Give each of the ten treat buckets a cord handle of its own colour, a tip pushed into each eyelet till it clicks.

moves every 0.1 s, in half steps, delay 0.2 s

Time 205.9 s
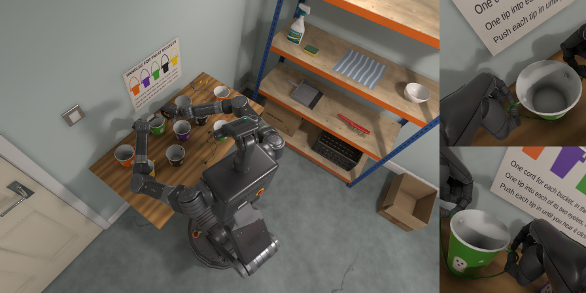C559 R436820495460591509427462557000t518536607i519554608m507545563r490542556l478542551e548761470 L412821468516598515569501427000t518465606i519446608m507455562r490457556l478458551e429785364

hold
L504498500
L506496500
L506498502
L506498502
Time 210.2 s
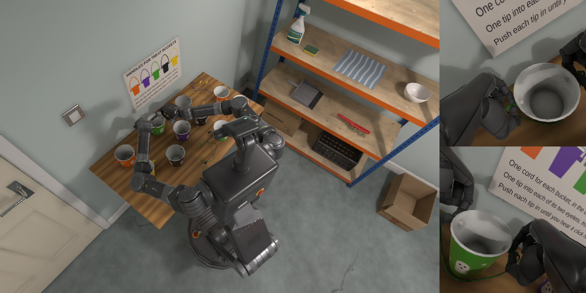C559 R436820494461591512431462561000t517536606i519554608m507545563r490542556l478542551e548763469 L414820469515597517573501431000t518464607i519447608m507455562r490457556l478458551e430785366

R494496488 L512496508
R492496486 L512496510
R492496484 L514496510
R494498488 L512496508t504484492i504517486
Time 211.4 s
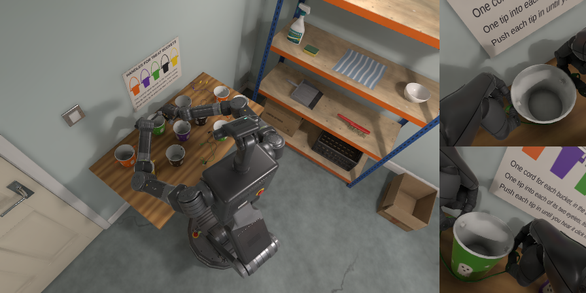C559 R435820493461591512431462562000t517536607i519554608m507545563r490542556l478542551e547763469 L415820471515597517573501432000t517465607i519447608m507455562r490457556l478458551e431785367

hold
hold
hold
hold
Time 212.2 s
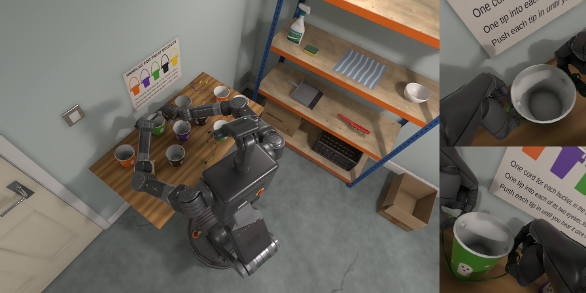C559 R435820493461591512431462562000t517536606i519554608m507545563r490542556l478542551e547763469 L415820471515597517573501432000t517465607i519447608m507455562r490457556l478458551e431785367

hold
hold
hold
Rt504514493i504485488 Lt504486493i504515488
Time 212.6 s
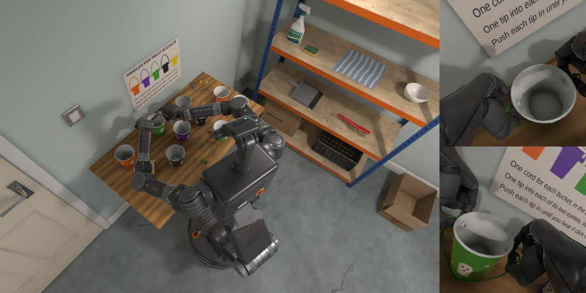C559 R435820493461591512431462562000t517536606i519554608m507545563r490542556l478542551e547763469 L415820471515597517573501432000t517465607i519447608m507455562r490457556l478458551e431785367

Rt501506498i501493496 Lt501494498i501507496
Rt500499500i501500500 Lt500501500i500499500
Ri500501500
Rt500498500i500502500 Lt500502500i500498500
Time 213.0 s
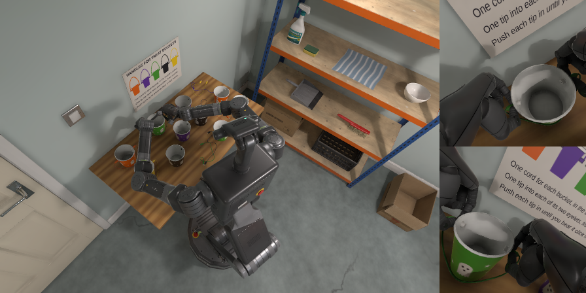C559 R435820493461591512431462562000t517536607i519554608m507545563r490542556l478542551e547763469 L415820471515597517573501432000t517465607i519446608m507455562r490457556l478458551e431785367

Rt500498500i499502499 Lt500502500i500498500
Rt500495500i499505499m500500501 Lt500505500i499495500m500500501r500500501
Rt500493501i499510500m500499505r500499504l500499501 Lt500507501i499490500m500501505r500501502l500501501
Rt500496500m500500506l501498505 Lt500504500m500502507r500502506l501502505
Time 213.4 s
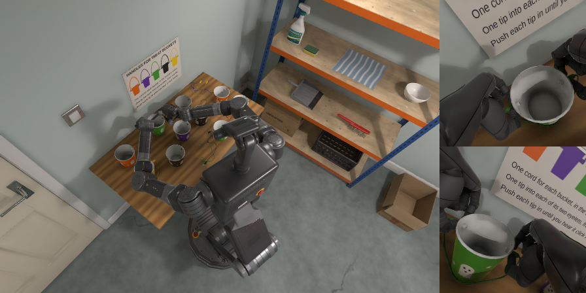C559 R435820493461591512431462562002t517533607i519556608m507545563r490542556l478542551e547763469 L415820471515597517573501432003t517467607i519444608m507455563r490457556l478458551e431785367

Rm500500506r500497504l500498504 Lm500502508r500501504l500501504
Rt501500499m500500506r500499505l500499503 Li500498499m499500506r500501507l501502504
Rr500499505l501498503 Lm499499504l501502503
Rm499499503r500501503l501499503 Lr500501504l501501503
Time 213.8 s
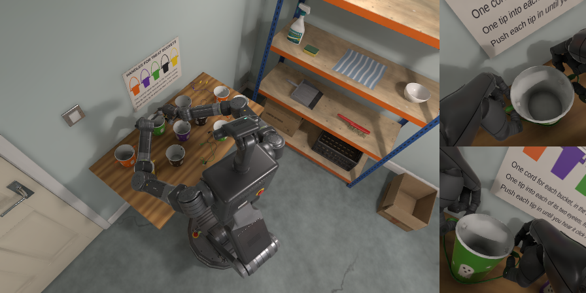C559 R435820493461591512431462562012t517528607i518566608m507544570r490540561l478539555e547763469 L415820471515597517573501432012t517472607i518435608m507457571r490459561l478460555e431785367

Rr500500502 L502494498m500500502r500500502
R502496500m500500501l500500501 L500490498
R502494500r500500501l500500501 L500478496l500500501
R504490500r500500501 L498466494
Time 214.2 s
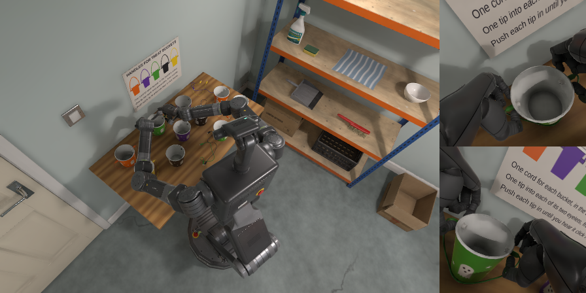C559 R435820493461591512431462562011t518528606i518566608m506543574r490540565l479538558e547763469 L415819471515597517573501432012t517472607i518434607m506457574r490460566l479461558e431784367

R504486500l500501501 L498452490500504500500
R504480502 L498442484500508502500
R504476502 L500442472500516502500
R504472500e500476506 L497450460500524502500
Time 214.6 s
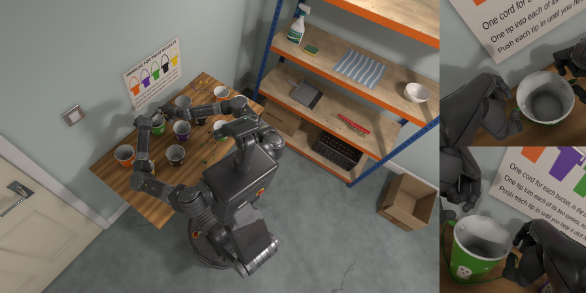C559 R435817493461591512431462562012t518528606i518566608m506544574r490540566l478539559e547762469 L414811469515597517571501430012t517472607i518434607m506457574r490460566l479462559e429782366

R504468500 L497464450500532504500
R504462500 L497474444500538504500
R508462500500502498500 L499480440500542504500
R514462500498502496500 L497480438500542504500
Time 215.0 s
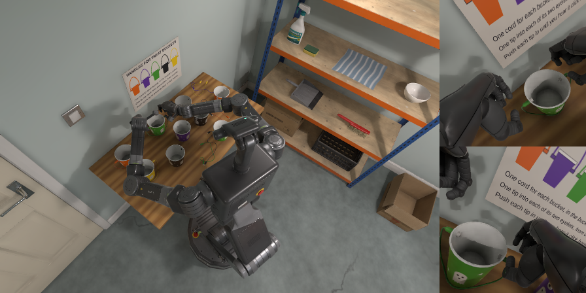C559 R435813494461591512431462562012t518528606i518566608m506544574r490540566l478539559e548758470 L413804462515598514559503419012t517472607i518434607m506457574r490460566l479462559e424780360

R524468498496504494500 L497482438500540504500
R532470497496508494500 L497482438500540504500
R538476493494510492500 L499482440500542504500
R540480493494510490500 L499482440498542504500
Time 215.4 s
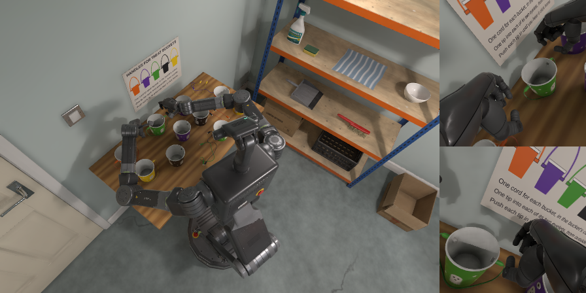C559 R438806494464592511431465564012t518528606i518566608m506544574r490540566l478539559e550753472 L413801449516598510534504406012t517472607i518434607m506457574r490460566l479462559e420779348

R542482493492510488500 L499482440498540504500
R542482495492510488500e516470508 L499486440500540504500
R542484493492510488500e516470508 L499488438500542504500e489484458
R542484493494510490500 L499492438500542504500
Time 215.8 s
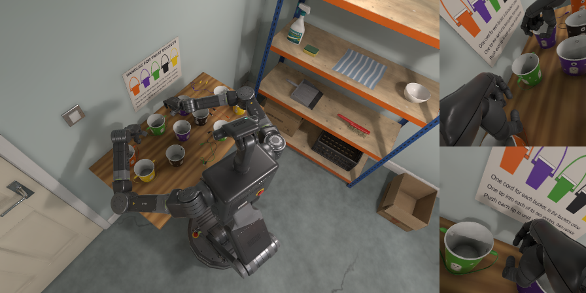C559 R446802492470595509434473570012t518528606i518566608m506544574r490540566l478539559e554749474 L412798437514599505506505400012t517472607i518434607m506457574r490460566l479462559e417776339

R544488493494512490500 L499494440500540504500
R544494495492512488500 L501500440498540504500
R544500495492510488500 L499500440498540506500
R542504493492510488500 L499500440500542506500
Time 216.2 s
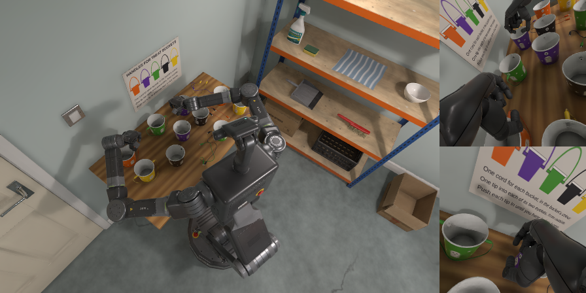C559 R455800491478597507438481576012t518528606i518566608m506544574r490540566l478539559e558744476 L411797425512599502478505403012t517472607i518434607m506457574r490460566l479462559e415774330

R542506493494510488500 L499500438500542504500
R542508493494510490500 L499498438498542504500
R542508493494510490500 L499500438498540504500
R544508495492512490500 L501500440498540504500
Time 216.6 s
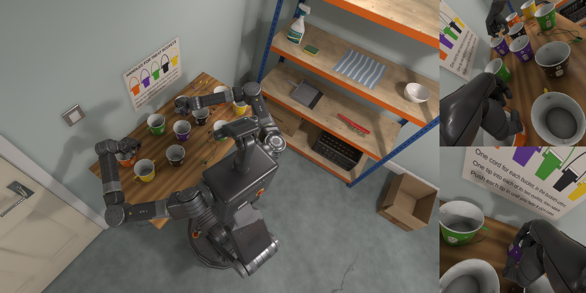C559 R464802489487599503443490582012t518528606i518566608m506544574r490540566l478539559e563742477 L410797411508600498448503415012t517472607i518434607m506457574r490460566l479462559e415772323

R540508495492510490500e510490502 L501500444500538504500
R534506497494508490500 L499498452500532504500
R526504498496506492500 L499498464500524504500
R520502498498504494500 L502498476498516502500
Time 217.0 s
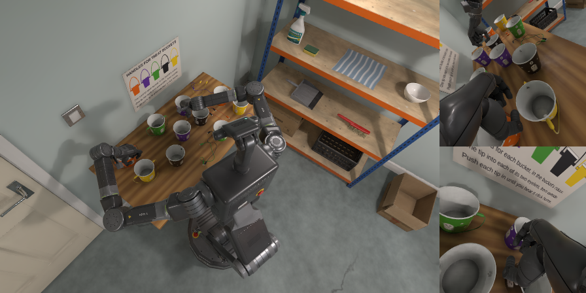C559 R471804489493600499449498586012t518528606i518566608m506544574r490540566l478539559e565741477 L410798400505600497428501431012t517472607i518434607m506457574r490460566l479462559e415770319

L502498486498510500500
R506498500500502500500
hold
L504498500
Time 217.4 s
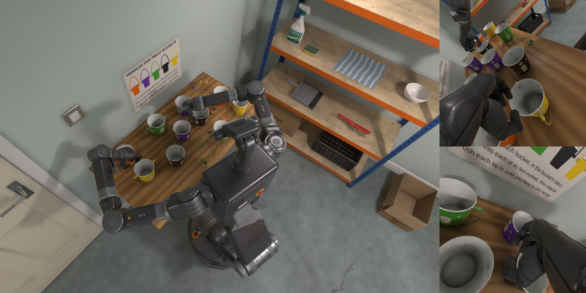C559 R474804488496600498450500587012t518528606i518566608m506544574r490540566l478539559e566741477 L409798396504600496423500437012t517472607i518434607m506457574r490460566l479462559e415770318

hold
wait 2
B494500500
B481501500
B465502499
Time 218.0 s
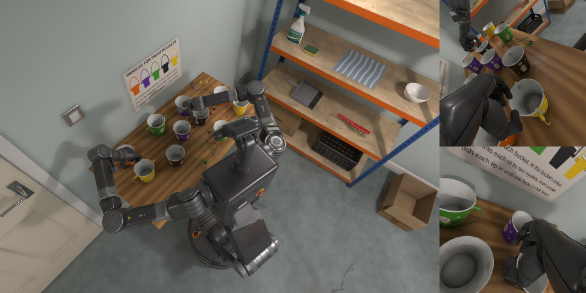C559 R474804488496600498451500587012t518528606i518566608m506544574r490540566l478539559e566741477 L409798396504600496422500437012t517472607i518434607m506457574r490460566l479462559e415770318

B452502499
B445502499
B443502500
B448503499
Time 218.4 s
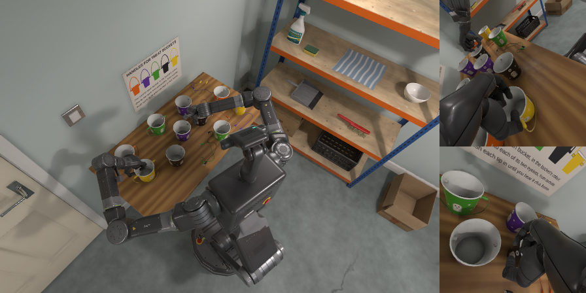C559 R483804475495600498451500587012t518528606i518566608m506544574r490540566l478539559e574740467 L419798383504600496422500437012t517472607i518434607m506457574r490460566l479462559e422770306

B457502499
B470501499
B485501500
hold
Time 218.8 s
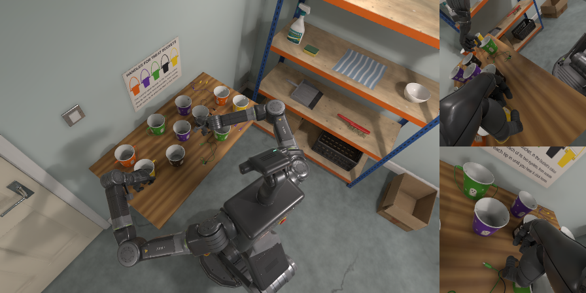C559 R496804456495600498451499587012t518528606i518566608m506544574r490540566l478539559e587741448 L431798365504600496422500437012t517472607i518434607m506457574r490460566l479462559e435770289

hold
hold
hold
hold
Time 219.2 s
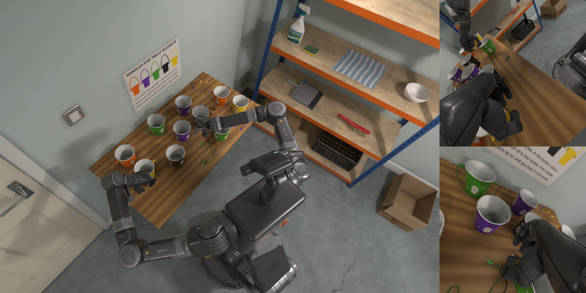C559 R496805456496600498451500587012t518528606i518566608m506544574r490540566l478539559e589741444 L432798365504600496422500437012t517472607i518434607m506457574r490460566l479462559e437770286

hold
hold
hold
hold
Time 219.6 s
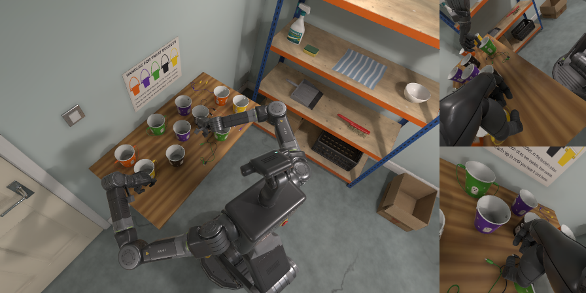C559 R497804456495600498451500587012t518528606i518566608m506544574r490540566l478539559e589741444 L432798364504600496422500437012t517472607i518434607m506457574r490460566l479462559e437770285

hold
R504518500
R504542500
R502574502
